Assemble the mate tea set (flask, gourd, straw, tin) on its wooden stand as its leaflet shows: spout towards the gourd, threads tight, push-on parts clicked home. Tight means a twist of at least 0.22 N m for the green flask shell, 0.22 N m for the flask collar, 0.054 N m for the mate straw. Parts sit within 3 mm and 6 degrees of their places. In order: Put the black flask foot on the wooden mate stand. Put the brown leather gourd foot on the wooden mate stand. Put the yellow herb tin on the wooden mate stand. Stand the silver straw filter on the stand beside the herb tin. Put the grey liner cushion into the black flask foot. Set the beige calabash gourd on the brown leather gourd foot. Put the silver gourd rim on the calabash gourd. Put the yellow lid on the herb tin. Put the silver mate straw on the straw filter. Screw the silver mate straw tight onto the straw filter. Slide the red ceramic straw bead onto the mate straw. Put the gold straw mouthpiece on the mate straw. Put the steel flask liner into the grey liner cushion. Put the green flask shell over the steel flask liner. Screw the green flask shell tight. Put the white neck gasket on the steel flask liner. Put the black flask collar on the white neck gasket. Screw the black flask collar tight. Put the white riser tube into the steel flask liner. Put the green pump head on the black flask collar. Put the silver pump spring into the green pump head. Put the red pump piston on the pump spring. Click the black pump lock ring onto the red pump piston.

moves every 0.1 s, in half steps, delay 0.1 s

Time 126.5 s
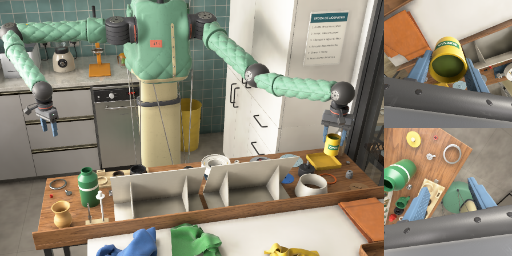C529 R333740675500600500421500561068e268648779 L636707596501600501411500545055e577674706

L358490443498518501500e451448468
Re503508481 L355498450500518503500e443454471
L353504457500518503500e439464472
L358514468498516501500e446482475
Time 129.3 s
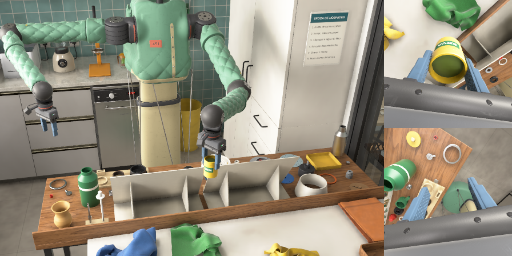C529 R333740675500600500421500561068e268648779 L516727590501600499429501570055e559701708

L412514566501488502500e470540509
L410514567501488502500e479524505
L413512563500490500500e493498497
L414514565500490500500e503480491
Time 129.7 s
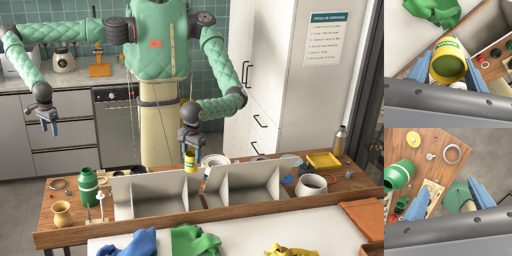C529 R333740675500600500421500561068e268648779 L497730603500600500423501563055e559708711

L414514565501488502500e499478488
L415512564502488503500e491480487
L409512566501488502500e475496488
L412512566501488502500e468500488
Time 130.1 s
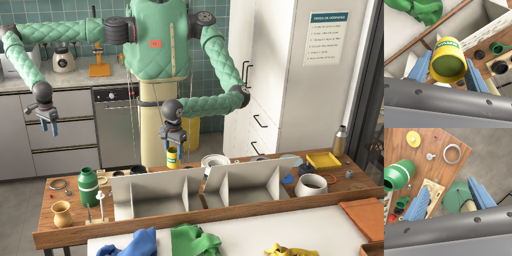C529 R333740675500600500421500561068e268648779 L478734617500600500418501557055e560705710

L409516569501488502500e465498488
L411512565500488500500e456504489
L412514566500488500500e455502488
L414514565501488502500e457494484
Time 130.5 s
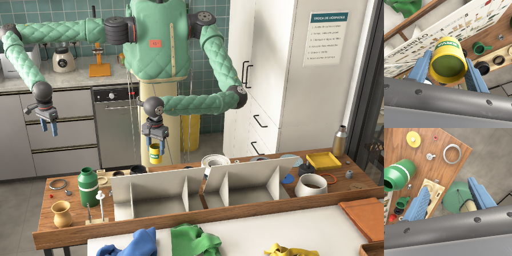C529 R333740675500600500421500561068e268648779 L458738630501600500413501549055e555706709

L412510566501488502500e450502488
L415512564501488502500e438520495
L412512566500490500500e430526498
L412514566500490500500e434506490
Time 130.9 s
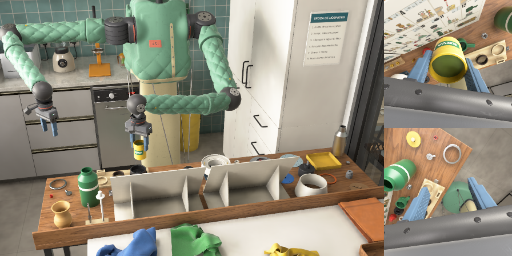C529 R333740675500600500421500561068e268648779 L439741644500600500409500541055e545709708

L411512565500488500500e440488484
L413512563500488500500e436496489
L414514565501488502500e426514498
L415516564501488502500
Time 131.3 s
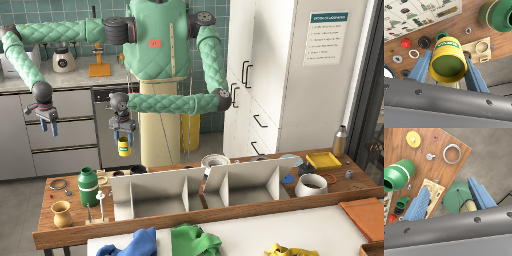C529 R333740675500600500421500561068e268649778 L420745657501600500406501533055e533710706

L415518564500488500500
L417532563500490500500
L420542561498490501500
L430556554498488501500
